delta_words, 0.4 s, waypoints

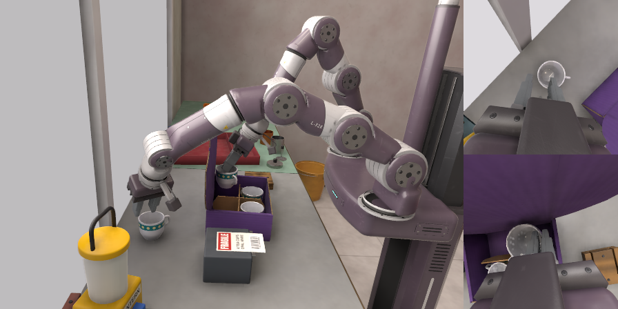R 10 436 1036, -50 86 1, 3 1 100, 8. L -198 456 781, -28 87 40, 82 0 57, 32. Base. Camera 566, 2 36 93, 100 -6 0

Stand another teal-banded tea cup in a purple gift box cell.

R right 2 up 1 tipaway 0 close 8 L left 3 away 3 tipaway 1 cw 1 tipleft 1
